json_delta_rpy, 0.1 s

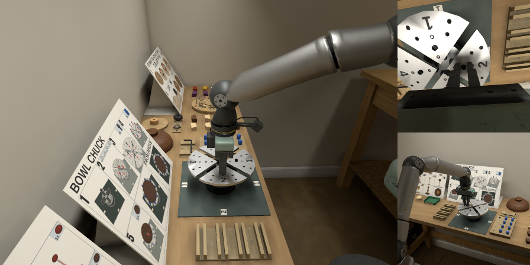R 655 -37 105, 0 0 -100, 5 100 0, 14. Base. Camera 715 541 556, 1 -87 -50, -100 0 -2

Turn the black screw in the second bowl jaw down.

{"arm": {"rotation": {"roll": 0.0, "pitch": 0.0, "yaw": 11.9}}}
